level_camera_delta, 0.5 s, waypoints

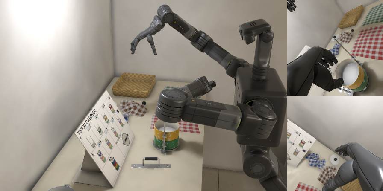R 2 499 1520, 0 100 0, -98 0 20, 96, tips 15 -12 123, 21 106 124, 4 106 125, -13 107 122, -28 104 102. L 171 719 1322, -15 98 14, 59 20 -78, 45, tips 15 -17 124, 21 -77 125, 4 -77 125, -13 -78 122, -28 -79 110. Base. Camera 954, 0 44 90, 100 0 0

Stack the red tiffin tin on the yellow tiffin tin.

R500499499500500500500 L458429459501530500499t500500500i500500500m500500500r500501500l500500500 B500500500
